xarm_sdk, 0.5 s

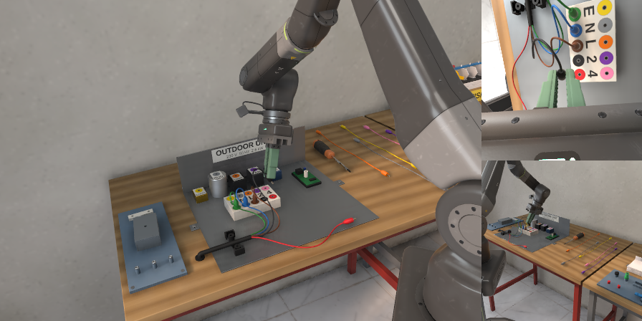R 491 -223 885, -1 44 -90, 68 -65 -33, 11. Base. Camera 168 496 1333, 43 -78 -46, -89 -44 -10
arm.set_servo_cartesian([490.7, -223.1, 885.2, -159.8, -17.2, 39.8])
arm.set_gripper_position(82)
base.move(0.0, 0.0, 0.0)

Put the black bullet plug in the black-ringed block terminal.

arm.set_servo_cartesian([500.6, -220.7, 851.6, -179.2, -45.0, 46.7])
arm.set_gripper_position(0)
